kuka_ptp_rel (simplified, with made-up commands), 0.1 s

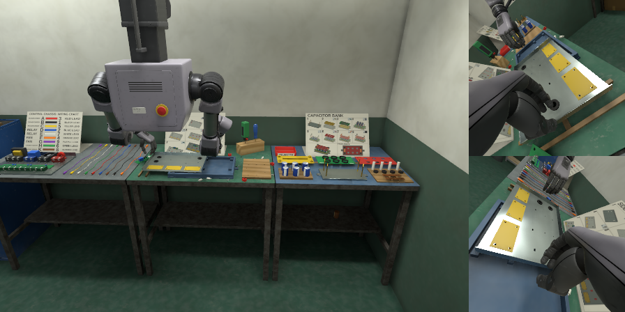R joints 19 -7 85 27 -89 -65, 522 -127 882, 1 0 -100, 36 93 0, 20, tips 15 29 124, 22 64 125, 5 64 125, -12 65 122, -32 66 110. L joints 29 10 70 43 -99 -88, 529 264 878, 1 6 -100, 1 100 6, 20, tips 15 -29 124, 22 -64 125, 5 -64 125, -12 -64 121, -32 -66 110. Torso joints 552. Base. Camera -1153 -393 1599, 91 6 -40, 6 -100 -1

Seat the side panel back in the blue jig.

R: PTP_REL {A1 1.76, A2 -0.71, A3 -2.57, A4 -0.06, A5 -1.81, A6 -3.19}
L: PTP_REL {A1 -0.06, A2 -0.05, A3 0.07, A4 -0.05, A5 0.01, A6 0.03}
L: GRIP(19.8)
